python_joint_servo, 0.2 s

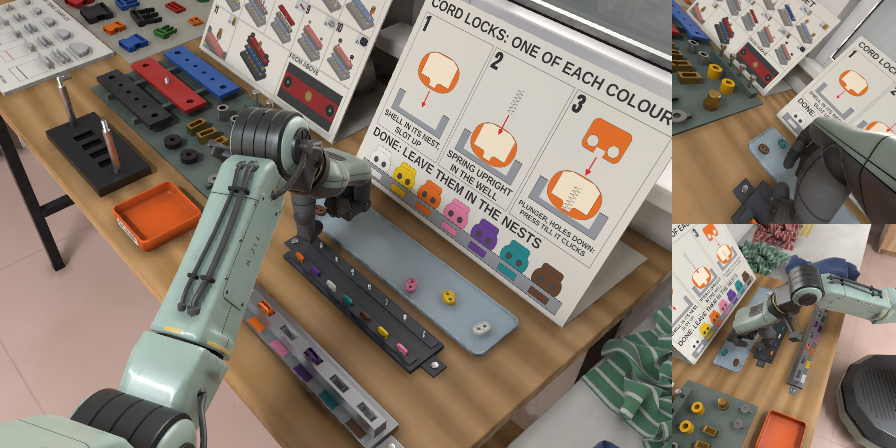R joints -10 30 83 -10 -78 13, 759 106 36, 0 -2 -100, 100 -8 0, 12, tips 22 34 129, 24 78 131, 8 52 89, -14 48 79. Torso joints 585. Base. Camera 162 -255 713, 62 36 -70, 49 -87 -1
arm.servo_j([-0.178, 0.523, 1.452, -0.169, -1.354, 0.234])
arm.gripper.move(0.012)
arm.move_thumb(0.022, 0.034, 0.129)
arm.move_index(0.024, 0.078, 0.131)
arm.move_middle(0.008, 0.052, 0.089)
arm.move_ring(-0.014, 0.048, 0.079)
torso.move(0.585)
base.move(0.000, 0.000, 0.000)

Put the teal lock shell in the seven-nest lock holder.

arm.servo_j([-0.175, 0.576, 1.350, -0.126, -1.276, -0.066])
arm.move_ring(-0.014, 0.048, 0.078)
